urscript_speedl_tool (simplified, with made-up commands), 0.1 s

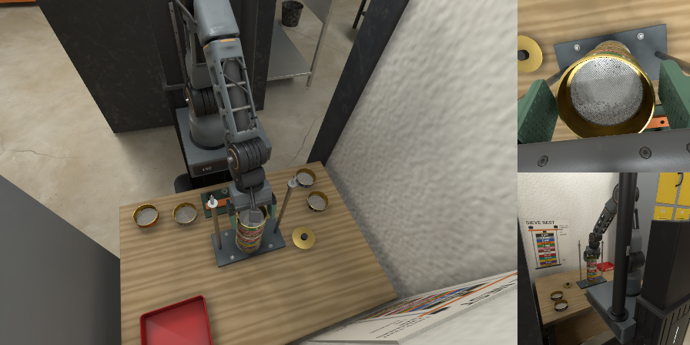R 29 594 270, 12 92 -37, -95 0 -31, 94. Base. Camera 807, 6 82 57, 100 -8 0

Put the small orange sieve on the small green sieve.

speedl(in_tool([0.011, 0.000, -0.029, 0.00, 0.00, 0.00]), a=5)
rq_move(0)
set_base([0.000, 0.000, 0.00])
